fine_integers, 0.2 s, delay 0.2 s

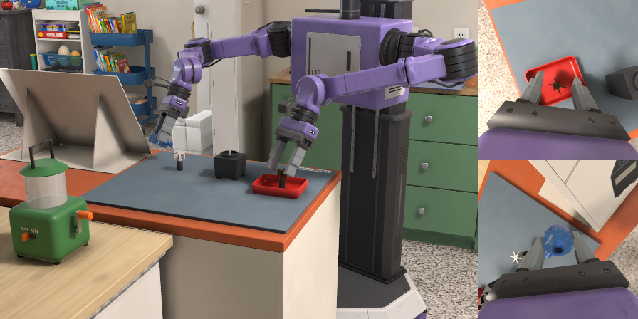R 588 -256 73, 52 -1 -85, -37 -90 -22, 54. L 546 170 68, 53 -6 -85, -12 -99 0, 56. Base. Camera 1650 1157 568, -66 -68 -31, -71 70 -2
58815,-25626,7322,-28486,6508,-8087,5419,54629,17011,6798,29841,-1805,8538,5596,0,0,0

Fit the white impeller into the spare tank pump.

58810,-25629,7336,-28484,6510,-8092,4415,54954,15662,10984,29754,-2195,8511,5596,-1,1,0
